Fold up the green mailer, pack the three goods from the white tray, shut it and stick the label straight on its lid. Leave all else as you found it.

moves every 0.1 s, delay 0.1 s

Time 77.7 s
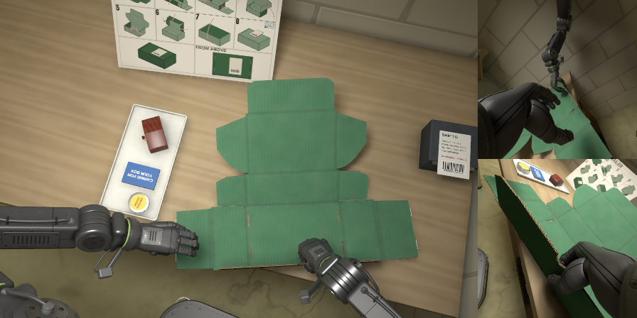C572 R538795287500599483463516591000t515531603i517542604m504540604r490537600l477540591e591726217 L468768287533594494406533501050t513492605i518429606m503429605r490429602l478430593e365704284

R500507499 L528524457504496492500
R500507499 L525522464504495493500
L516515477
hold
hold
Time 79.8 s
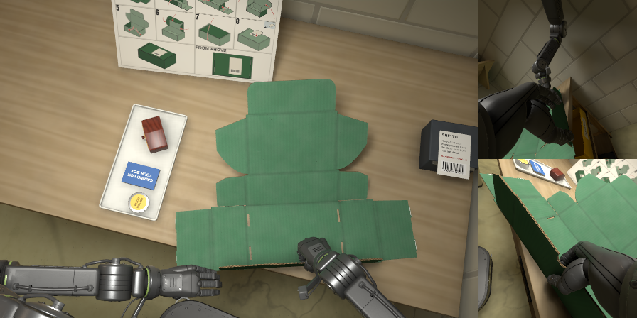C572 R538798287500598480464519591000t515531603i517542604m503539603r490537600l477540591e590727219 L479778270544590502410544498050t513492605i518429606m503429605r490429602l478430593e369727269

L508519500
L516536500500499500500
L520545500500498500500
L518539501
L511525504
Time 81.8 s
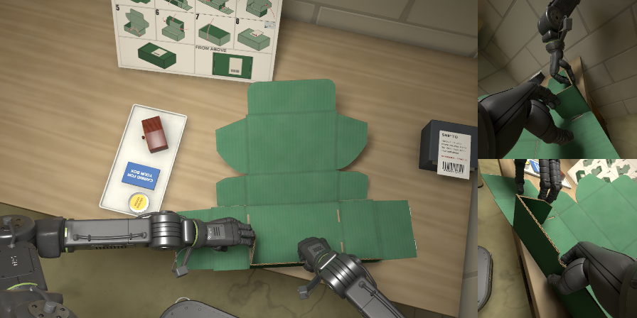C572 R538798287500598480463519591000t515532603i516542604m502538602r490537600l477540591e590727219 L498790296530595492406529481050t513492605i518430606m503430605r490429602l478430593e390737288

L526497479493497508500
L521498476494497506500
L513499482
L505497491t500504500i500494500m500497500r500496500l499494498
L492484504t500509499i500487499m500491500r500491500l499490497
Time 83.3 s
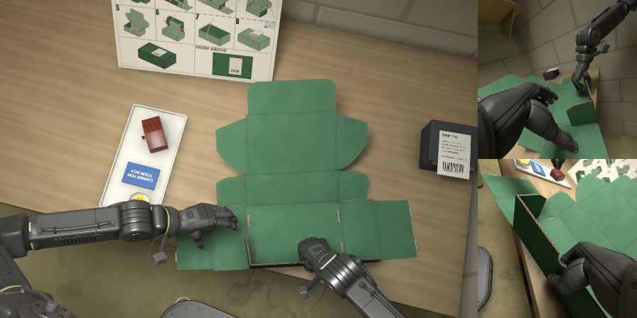C572 R538798287500598480463519591000t515532603i516542604m502538602r490537600l477540591e590727219 L486776300544586476417529452078t513506605i518415605m503415605r490415602l477416588e378728285

L483506529490487488500
L483508533490486488500
L481510539490485488500
L481511542489485488500
L482513543488486487500
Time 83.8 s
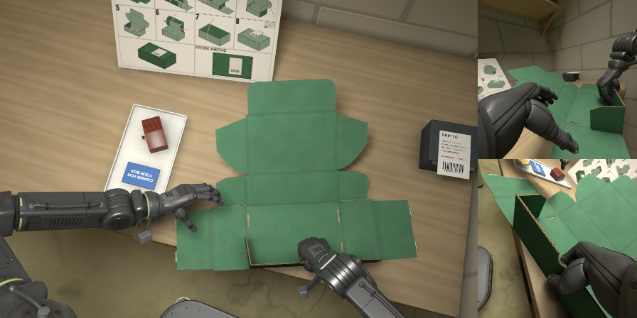C572 R538798287500598480463519591000t515532603i516542604m503538602r490537600l477540591e590727219 L479779314564572475436534431078t513506605i518415605m503415605r490415602l477416588e376715294

L484516545488486487500
L485518547489485487500
L489516538491488490500
L493510522
hold
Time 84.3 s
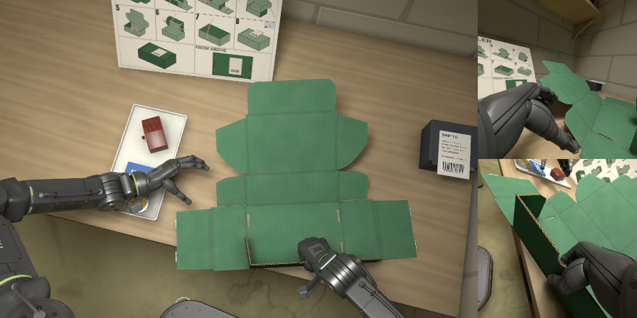C572 R538798287500598480463519591000t515531603i516542604m503538602r490537600l477540591e590727219 L473785332581555479456531416078t513506605i518415605m503415605r490415602l477416588e382715299

L500501501
L501500500500499500500
hold
hold
R500508498 L508513508
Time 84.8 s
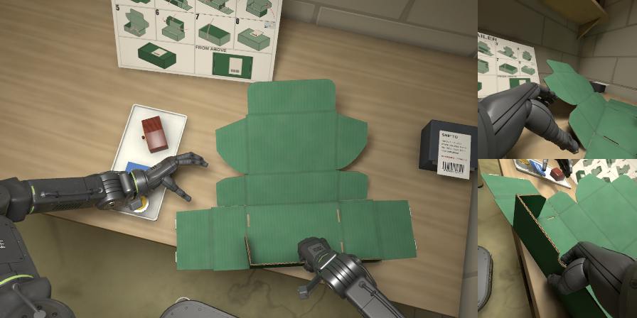C572 R538798287500598480463519591000t515532603i516542604m503538602r490537600l477540591e590727219 L472785333582554480458531414078t513506605i518415605m503415605r490415602l477416588e383716299

R500509498 L517526517
L528533522
L536531521500500500500
L539523515
L539516509
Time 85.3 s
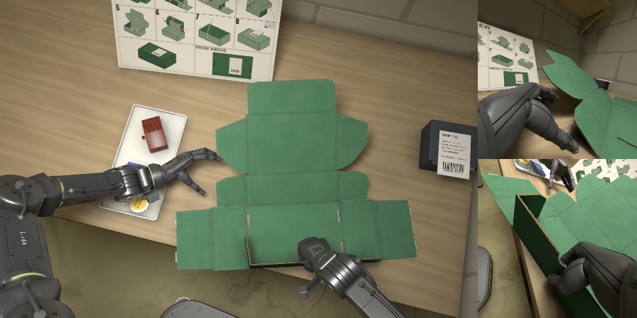C572 R538798287500598480463519591000t515531603i516542604m503538602r490537600l477540591e590727219 L482796340582554479458531415078t513506605i518415605m503415605r490415602l477416588e395724303

L536508504
L532504502
L521501500
L511499499
L504495497500502500500
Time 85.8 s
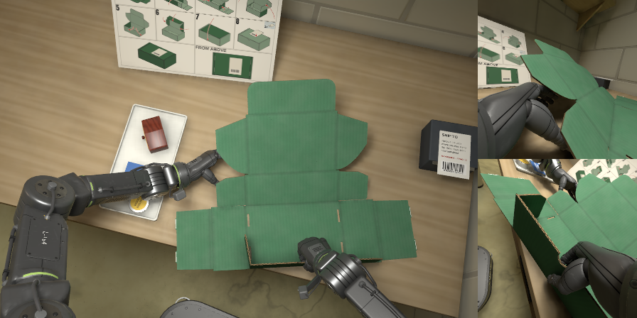C572 R538798287500598480463519591000t516531603i516542604m503538602r490537600l477540591e590727219 L495799342582554479458531415078t513506605i518415605m503415605r490415602l477416588e407730304

L503490493500504500500
L503487490500505500500
L502486488500505500500t500501500e492489505
L502488486e491490503
L502490486500503500500e491493501
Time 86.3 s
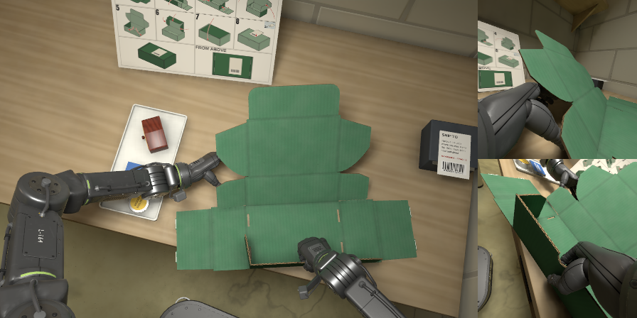C572 R538798287500598480463519591000t515531603i516542604m503538602r490537600l477540591e590727219 L496794338581554475454531417078t512506605i518415605m503415605r490415602l477416588e405728305

L501493490e493496500
hold
Lt503501499
hold
hold
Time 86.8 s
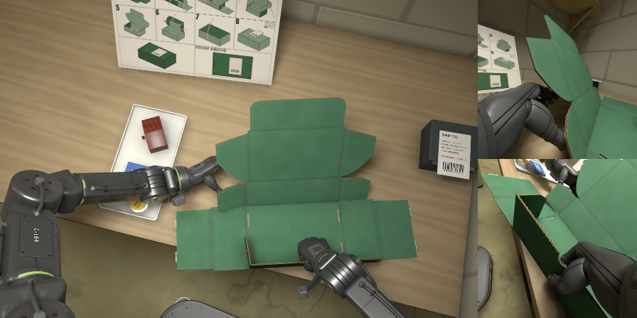C572 R538798287500598480463519591000t515531603i516542604m503538602r490537600l477540591e590727219 L496792335580554474452531418077t511505604i518415605m503415605r490415602l477416588e403726306

Lt504502500
L500499495499499500500t504501500
L500497488498498500500
L501496481497498500500t504500500i500501500m500501500r500501500l500501500
L504497477497497500500
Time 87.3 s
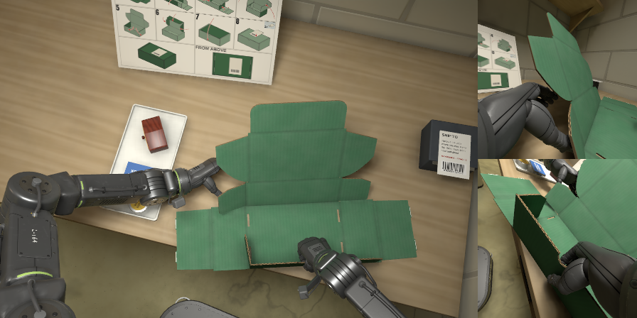C572 R538798287500598480463519591000t515531603i516542604m503538602r490537600l477540591e590727219 L496792333580554474453530417076t512504604i518415605m503416605r490415602l477416588e402726305

L508499477496496499500t502500500i500502500m500502500r500502500l500501501
L511501478495494498500m500502500
L515502480495492496500t500499500i500502500m501500500r500504500l500503502
L518503483496491496500t500491501i500505501m500502500r500503500
L516504487497492496500t500482501i499510501m500505500l500502501
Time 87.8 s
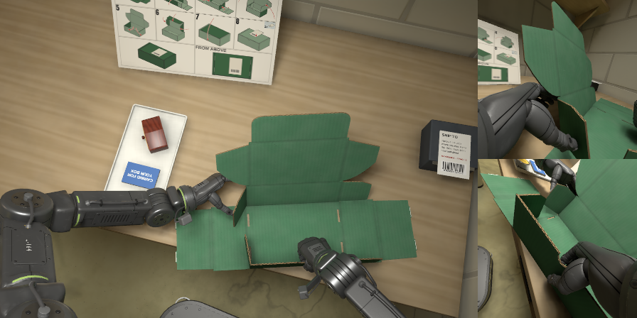C572 R538798287500598480463519591000t515531603i516542604m503538602r490537600l477540591e590727219 L500792324584550477461526412072t512503604i518418605m504417605r490419602l477418589e398732299

L511503493t501476500i499512501m500507500
L505502497499497499500t501483499
Lt501492499m500505500r500509500l500507502
Lt501496499i501508499m500507500r500514500l500513502
Lt500500499i501506499r500513500
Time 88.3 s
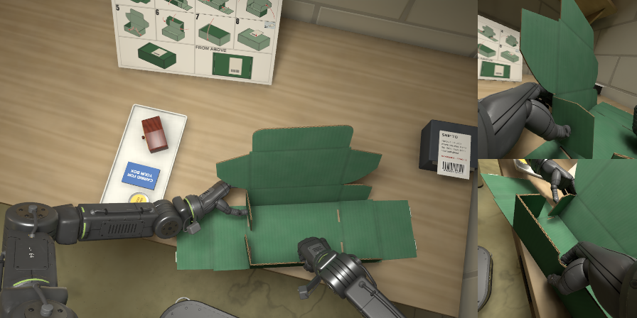C572 R538798287500598480463519591000t515531603i516542604m503538602r490537600l477540591e590727219 L503792322586547481467525409045t512484605i517427606m504425605r490424602l477423591e399738294

Lt500501500r500508500l500507500
Li500505500m500503500r500505500l500504500
Li500504500l500503500
Lt501501500i500503500
L502500499499499500500t501501500i500502500m499500500
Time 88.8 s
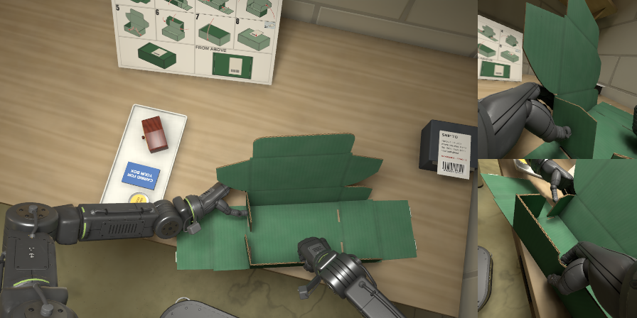C572 R538798287500598480463519591000t515531603i516542604m503538602r490537600l477540591e590727219 L503792322586547481467525409041t512485604i518432605m504432605r490436602l477435592e399738294

L506502498498496500500t501505500i500498500m500497500r500495500l500495501
L508503496496494500500t501506500m500497500r500493500l500493500
L509504496495493500500t501509500i500495500m500495500r500490500l500492500
L508504497494493500500t501504500i500499500m500499500r500496500l500496499
L507505498494493500500t501503500
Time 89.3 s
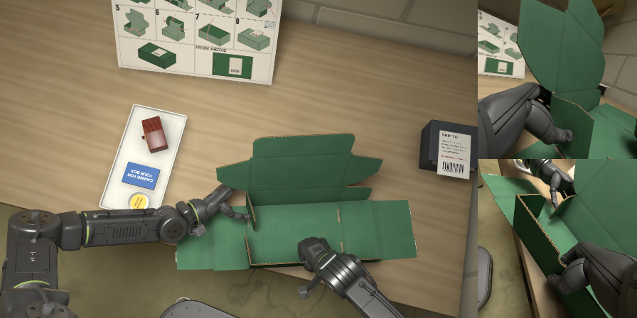C572 R538798287500598480463519591000t515531603i516542604m503538602r490537600l477540591e590727219 L506793321587546485473521406052t512492604i518428605m503428605r490428602l477427592e400740291

L507505498494492500500t500499500i500500499r500504500l500504500
L506505499495492500500t500490500i500504500m500502500r500505500l500504500
L506504499495492501500i500503500
L505504500495493501500i500504501m500502500r500503500l500503500
L504504500494492502500t500494500i500506500m500503500r500503500l500503500
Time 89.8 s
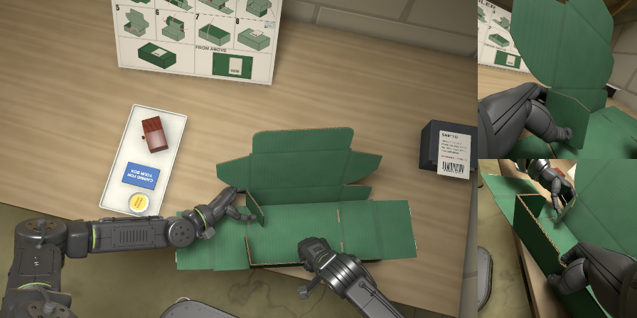C572 R538798287500598480463519591000t515531603i516542604m503538602r490537600l477540591e590727219 L508795321589545491483513402045t513487605i518429605m503430605r490433602l477431592e402744288

L504504500494492502500t500494499i500508499m500504499r500503500l500503500
L504503500494492503500t499494499i500507499r500503500l500503500
L504503500495493503500t499492498i500508499m500504499r500504500l500504500
L503503500495493503500t499492499i500508500m500504500
L503502500497494502500t500492499i500509499m500504500r500503500l500503500
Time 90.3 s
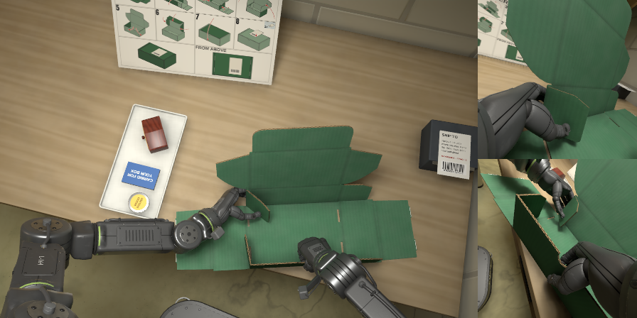C572 R538798287500598480463519591000t515531603i516542604m503538602r490537600l477540591e590727219 L510796321588548497494504400033t513480604i518435605m503435604r490438603l477436592e404745288

L504501500498495501500t500492499i499509499m500504500r500503500l500503500
L504501500499496501500t500491498i499510498m500504500r500503500l500503500
L504501500499497501500t500491498i499511498m500504500r500503500l500503500
L503500500499497501500t501491498i500511498m500504500r500503500l500503500
L503500500499497501500t501491498i500512498m500504500r500503500l500503500
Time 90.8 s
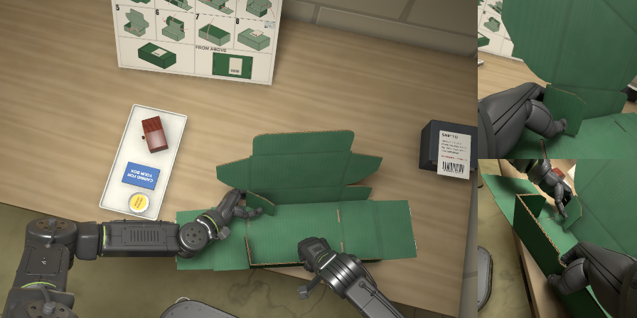C572 R538798287500598480463519591000t515531603i516542604m503538602r490537600l477540591e590727219 L511797321587549502501501400018t513472603i517441604m503441604r490442602l477440592e406745289

L503500500499497501500t501491497i500511497m500504499r500503500l500503500
L503500499t501491497i500511497m500505499r500504500l500504500
Lt501491497i500511497m500504499
L493496498t500497499i500505499m500501500r500501500l500501500
L475490495t500502501i500498501m500498501r500498500l500498500
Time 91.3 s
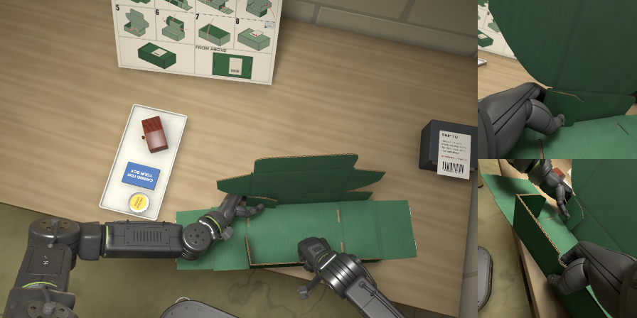C572 R538798287500598480463519591000t515531603i516542604m503538602r490537600l477540591e590727219 L511797322586550504505500400004t513464601i518448603m503447604r490447602l477445592e408746289

L457484492t500503500i500497500m500496500r500496500l500497500
L446480488t500504501i500497500m500496500r500496500l500496500
L444478483t500504500i500499499m500497499r500497500l500496500
L446478480t500505501i499499500m500497500r500496500l500495500
L448482475501500499500t500515502i500490501m500491501r500490500l500490500
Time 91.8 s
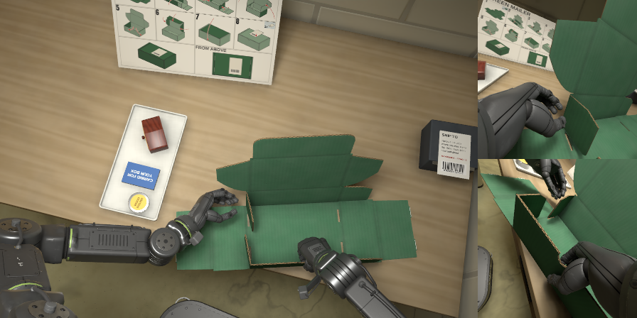C572 R538798287500598480463519591000t516531603i516542604m503538602r490537600l477540591e590727219 L493790317586551504505500400014t513469602i518443604m503442604r490442603l477440592e392739287

L449488471503501497500t500521502i500484501m500486501r500487500l500486500
L451497466506502496500t500525502i500480501m500482501r500487500l500485499e464478479
L454506462508504494500t500523501i500480500m500481500r500483499l499486496e472483479
L458513458509505493500t500517500i500488500m500488500r500486499l499491497
L462519455509505493500i500495500l499494497
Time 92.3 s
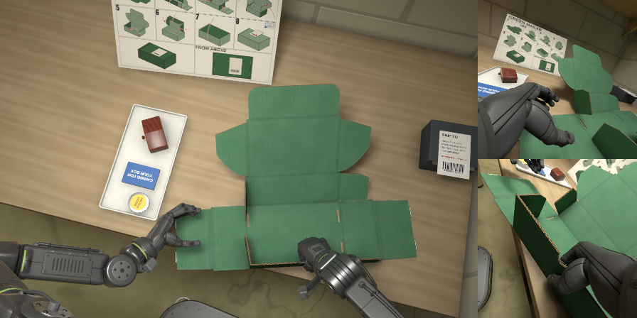C572 R538798287500598480463519591000t516531603i516542604m503538602r490537600l477540591e590727219 L472787304588546505503507400067t513498605i518418605m503419605r490422603l477421590e374728279

L466524454509505493500l500497499
L470529453509505494500r500499500
L474532454508504494500
L477535454508504495500
L482531461506503496500
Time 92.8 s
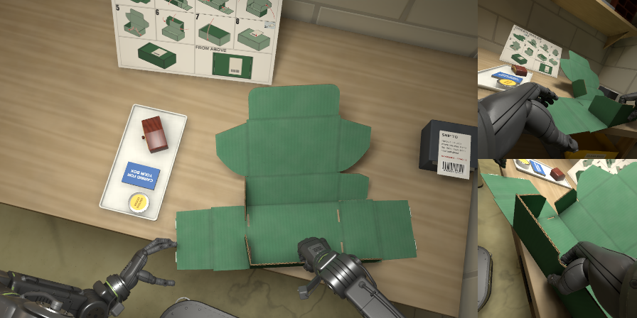C572 R538798287500598480463519591000t516531603i516542604m503538602r490537600l477540591e590727219 L458798284593537505498520402076t513505604i518416606m503417605r490416602l477416588e371730270

L490520475
L497509489501501499500
L500502498
hold
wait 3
L501501502
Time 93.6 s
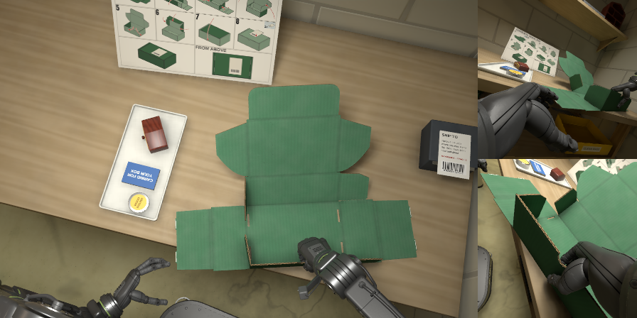C572 R538798287500598480463519591000t516531603i516542604m503538602r490537600l477540591e590727219 L454804275594534505496524403076t513505604i518416606m503417605r490416602l477416588e374736265

L501501503
hold
hold
hold
L502516500e511511500
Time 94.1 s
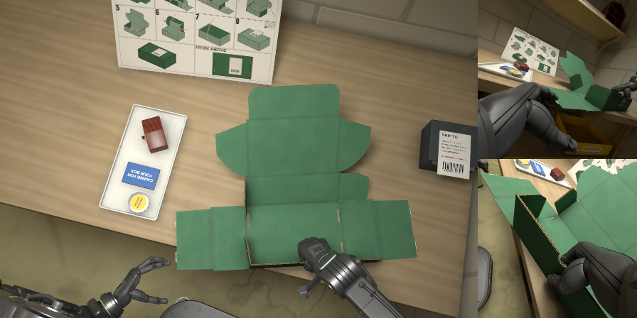C572 R538798287500598480463519591000t516531603i516542604m503538602r490537600l477540591e590727219 L454804276594534505496524403076t513505604i518416606m503417605r490416602l477416588e374736265

L504531500
L511536501
L517529502
L522518505
L523508507
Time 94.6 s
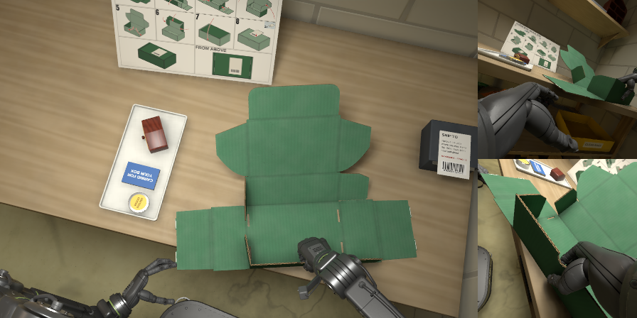C572 R538798287500598480463519591000t516531603i516542604m503538602r490537600l477540591e590727219 L458815276594534504496524403076t513505604i518416606m503417605r490416602l477416588e382744264

L516491506500500499500
L507476504501500498500
L501466501502501498500
L500464501503501498500
L501474501503502497500
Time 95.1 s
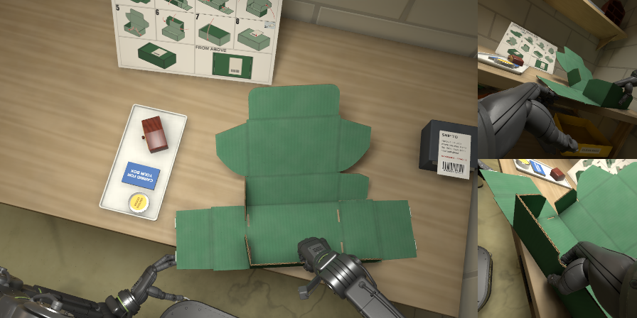C572 R538798287500598480463519591000t516531603i516542604m503538602r490537600l477540591e590727219 L463809278594532505496526403076t513505604i518416606m503417605r490416602l477416588e382743265

L503485501501501497500t500499500i500501500m500501500r500501500l500501500
L511486502495499497500
L521480503489497499500i500502499r500502500l500501500e496494506
L529475506485496500500m500501500
L533476510484497501500i500499499m500499500r500500501l500499500
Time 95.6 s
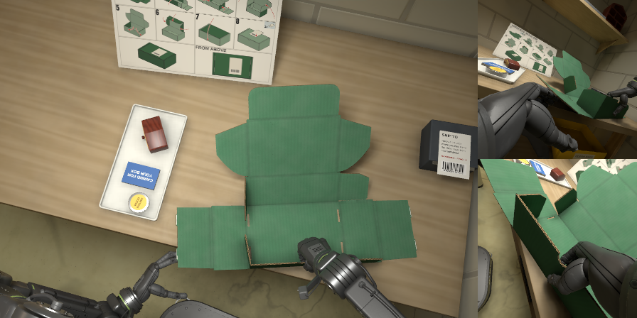C572 R538798287500598480463519591000t516531603i516542604m503538602r490537600l477540591e590727219 L467800279595530504498520402073t513504604i517419605m503417605r490417602l477417588e378739266

L534481515486498501500r500499500
L535487520488500501500t500501500i501497500
L532492527492501502500t500503500i501496500m500498500r500498500l500499500
L528496532494502503500t500502500m500499500r500499500
L524497536t500503500i502495500m500497500r500497500l500498499
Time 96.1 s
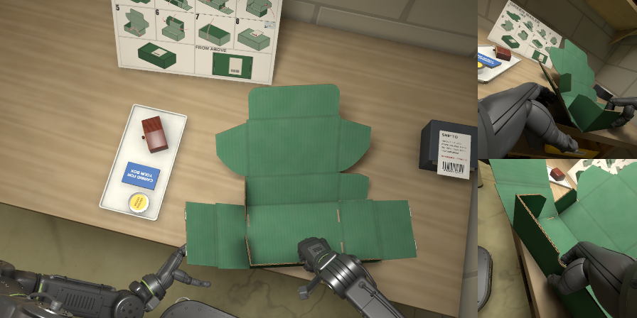C572 R538798287500598480463519591000t516531603i516542604m503538602r490537600l477540591e590727219 L481793287595532500500502400077t513506604i517416605m503416605r490416602l477416588e379739270

L522499538497499502500t500501500m500498500
L520500539496497501500t500502500i502496499m500497500r500497500l499497499e515504516
L519501539495496501500r500498500e516504517
L516502540495497501500t500502499r500498500
L513503541495497501500i501497498m500498500r500498500l500498499
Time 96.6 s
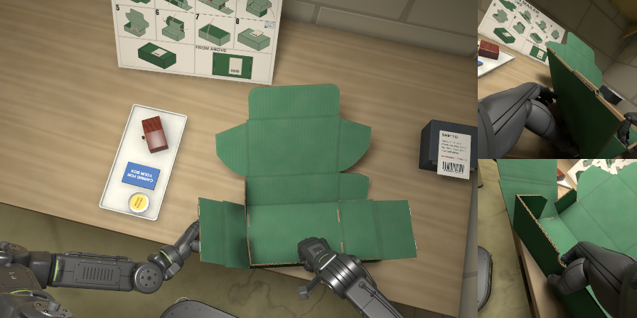C572 R538798287500598480463519591000t516531603i516542604m503538602r490537600l477540591e590727219 L490793303594534500502496400081t513508604i518412604m503413605r489412602l476415587e385741276

L510503542496497500500i501498499
L507503543t500501500i501499500m500499500
L507503541498500500500i501501501
L508503538498503500500t503497501i500503501m500501500r500501500
L511501528499510500500i499501501m500499500r500501500
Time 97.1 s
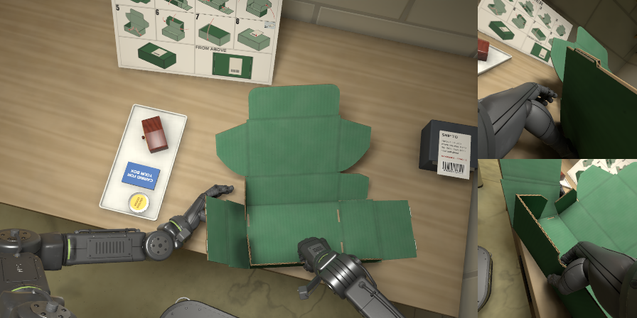C572 R538798287500598480463519591000t516531603i516542604m503538602r490537600l477540591e590727219 L493794320594534500504491400081t510513602i519411604m503411605r489410602l477413586e391741282

L513500517499517500500t504496502i499499500r500499500l500499500
L514500508499522501500t505496502e511491520
L514501504499522501500t505493503i500502501m500502500r500501500l500501500e514483531
L511501500498518501500t505492503i500502501e514480532
L509499495496512501500t503493502i500502501m500503500r500503500l500501501e510483524
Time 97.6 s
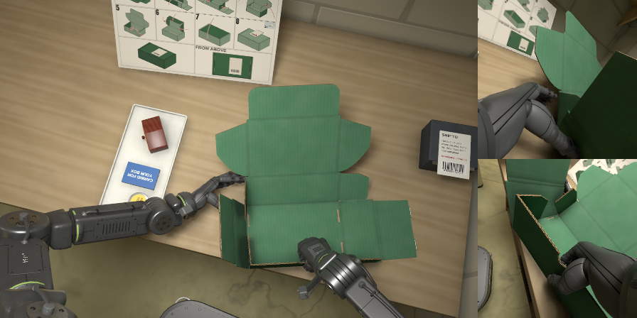C572 R538798287500598480463519591000t516531603i516542604m503538602r490537600l477540591e590727219 L498794325592533479481490402081t512513602i518411604m503411605r489410602l477414587e396739290

L507497491495507501500t501495501i500502500m500501500r500503500e504490512
L506496488494503501500t500486503i500507502m500504500r500504500l499501500e499497503
L507493484491500501500t501472503i500516503m500509500r500507500l500504502e493508488
L510489478487499501500t502468502i500518503m500511501e489527462
L506488483484498503500t503473500e489529457
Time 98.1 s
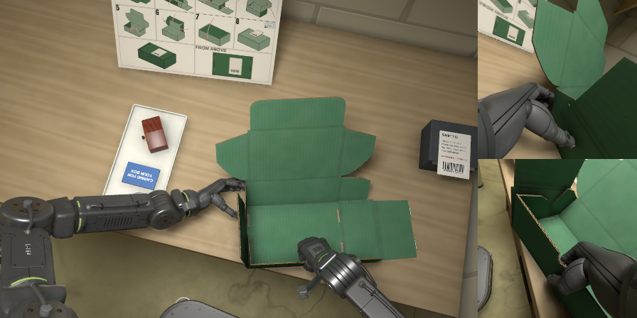C572 R538798287500598480463519591000t516531603i516542604m503538602r490537600l477540591e590727219 L501793321588532466471481406061t510494606i518421607m503419605r490418602l477418589e398735296

L502488490481500506500t504483498i500512500m500506500r500504500l500503502e492517474
L502491496484500506500t508484494i499524495m500518498r500506500l500505502e497504493
Lt508490495i499518496r500511500l500510502e499499501
Lt507498498i500511497m500513499r500514500l500514501
L502500497498500500500t507500500i500505499m500509499r500517500l500516500
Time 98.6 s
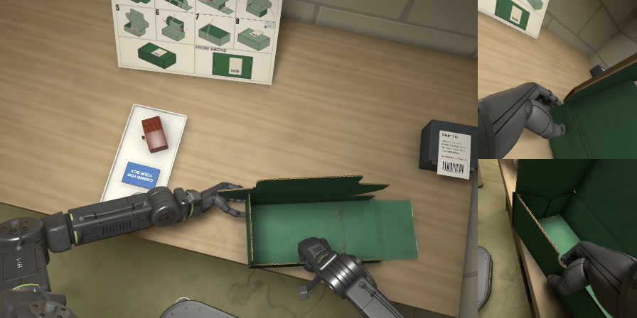C572 R538798287500598480463519591000t516531603i516541603m503538602r490537600l477540591e590727219 L502789318586530460473460412031t506477603i518437606m504431606r490427602l477427592e394740287

Lt507501500r500501500
Lt507501501i500501500m500506499r500501499
Lt506502501r500501499
L503499497498500500500t506503501i500499500m500505499r500500499
L502497497495499501500t506511502i500493501m500498500r500496501l499493501
L502494497491499502500t504522502i500481501m500486500r500490501l499483499
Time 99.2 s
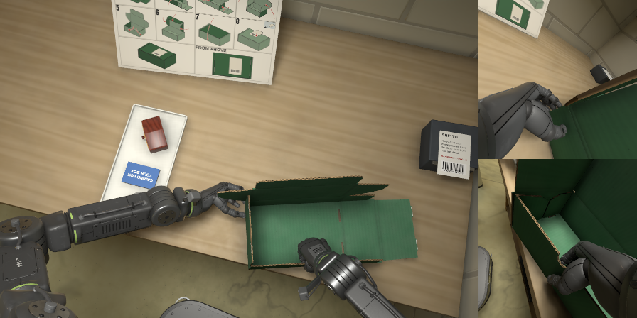C572 R538798287500598480463518591000t515531603i516541603m503538602r490537600l477540591e590727218 L502789318586530459473459413032t507480603i518438605m504432606r490429602l477440591e394740288

L501492497488498503500t503527500i500478500m500482500r500483500l498475495
L500492498487498504500t503523497i500483498m500481498r500485499l500482495
L499491499487498504500t504517496i500490498m500486498r500489499l501490496
L500492499488496504500t504511496m500491498r500494499l501496498
L504494499491491503500t504507497m500497499l500497498
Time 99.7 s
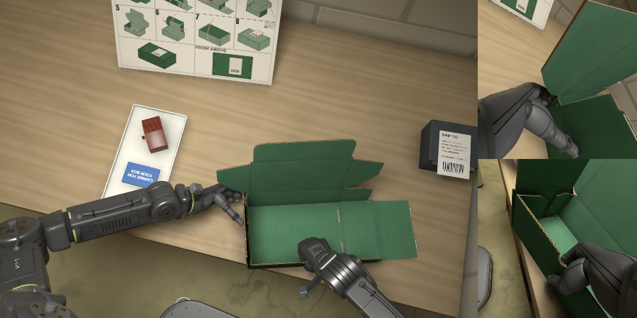C572 R538798287500598480463519591000t515531603i516541603m503538602r490537600l477540591e590727219 L502786317586527457477445420081t511511603i518413605m504410605r489409602l476415587e394740287

L507497498495485502500t503503499m500503501
L509501498499480502500t502500500r501502501
L510503498503478501500t500493503i499503501m500504501r501505501l500501501
L509506498508479501500t499486505i499507502m500505501r500506502l500505503
L507508498512484502500t499485505r500506502
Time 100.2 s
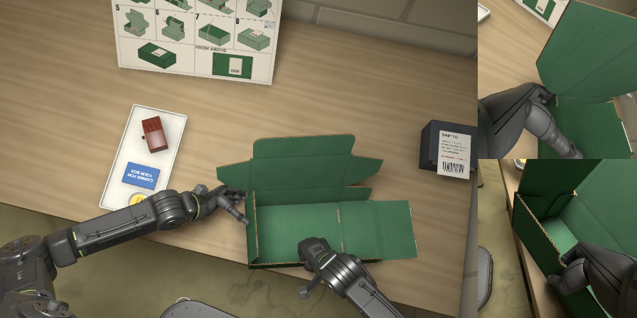C572 R538798287500598480463519591000t515531603i516541603m503538602r490537600l477540591e590727219 L504785318592528474496439421081t514518600i518412604m504408605r490405601l476412586e396748277

L503509498514494503500t499485505i500505502m500504501
L500509498513503504500t497484504i500504501
L499509499509505503500t496484504i500504501m500502500
L500508500t495485504i500504501m500502500r500502500
L500508500t494484503i500504500m500504500l500502501
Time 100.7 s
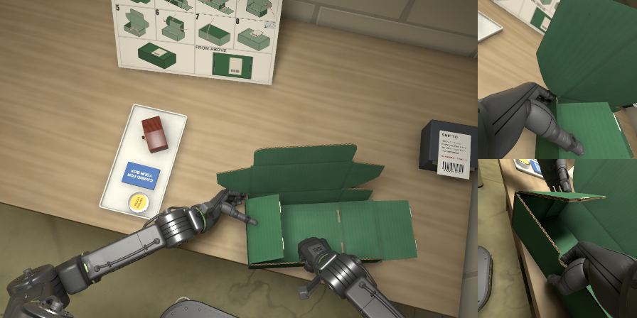C572 R538798287500598480463519591000t515531603i516541603m503538602r490537600l477540591e590727219 L505787317593533487505453412080t520510604i517420607m504413606r490411603l476417588e400754266

L500507500t493483503i500504499
L500506501t493482503i500504499m500503500r500501500
Lt493481503i500505500m500503500r500501500l500502501
Lt494480502i499506500m500504500l500502501
Lt495479502i499507500m500504500r500502500l500502501
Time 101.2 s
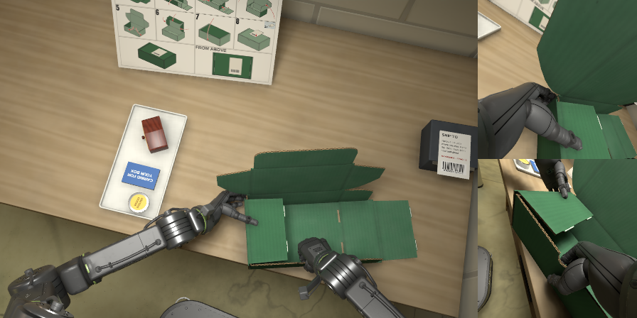C572 R538798287500598480463519591000t515531603i516541603m503538602r490537600l477540591e590727219 L506789317593534487504454411071t519505605i518424606m504418606r490413603l476419589e401754266

Lt495481501
Lt495490500i500502500m500501500r500501500l500502501
Lt495495500i500500499
R500508499t501523490i500489495m501497499 Lt495500499i500498499m500499499l500502501
R500506499t500508498i500496499m500499500 Lt495501499
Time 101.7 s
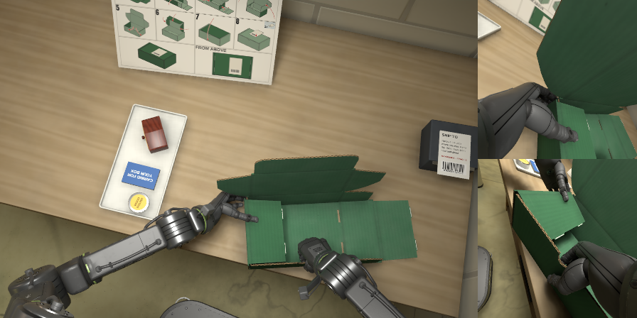C572 R538798287500598480463519591000t515531603i516541603m503538602r490537600l477540591e590727219 L506789317593534487504454411059t518496606i518427606m504421606r490414603l476422591e401754266

R500503499t500499500i499500500m500501500 Lt495503499i500493500m500498500r500499500l500494497
R499500498i498501500r500502500l500502500 Lt494506499i500492500m500498500r500503500l500494498
R500494498t500499500i500502500m500503500r500503500l500503500 Lt493507499i500493500m500497500r500503500l500494497
R500475499t500499499i500502499m499503500r500504500l499503500 L499501498501501500500t492506499
R499455499t499495500i500507500m499508501r500506501l499507500 Lt491504498
